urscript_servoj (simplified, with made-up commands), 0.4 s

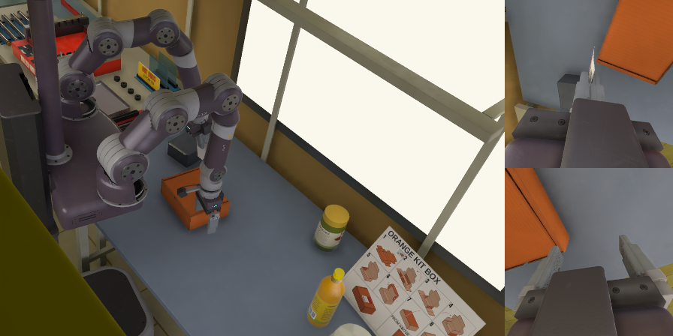R joints -3 45 26 113 0 -5 9, 352 -173 121, 1 0 -100, -10 -100 0, 94. L joints -12 34 34 92 -3 8 -65, 477 104 187, 21 -4 -98, -96 -20 -20, 5. Torso joints 769. Base. Camera -300 -1107 1358, 49 58 -65, 84 -52 17
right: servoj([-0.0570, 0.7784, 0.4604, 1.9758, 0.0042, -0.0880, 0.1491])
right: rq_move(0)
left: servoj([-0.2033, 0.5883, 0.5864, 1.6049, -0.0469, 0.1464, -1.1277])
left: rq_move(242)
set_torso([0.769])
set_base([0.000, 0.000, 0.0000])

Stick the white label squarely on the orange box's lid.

right: servoj([-0.0570, 0.7778, 0.4604, 1.9763, 0.0023, -0.0878, 0.1508])
left: servoj([-0.2744, 0.6467, 0.5363, 1.5367, 0.0051, 0.2775, -1.1319])
left: rq_move(255)
set_base([0.000, 0.000, -0.0002])
